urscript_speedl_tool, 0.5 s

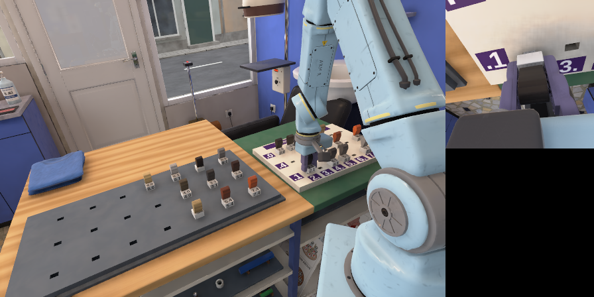R 205 448 657, 0 100 -1, 91 0 41, 25. Base. Camera 495, -5 48 88, 99 10 0

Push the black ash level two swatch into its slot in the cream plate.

speedl(in_tool([0.001, 0.000, 0.024, 0.00, 0.00, 0.00]), a=5)
rq_move(255)
set_base([0.000, 0.000, 0.000])
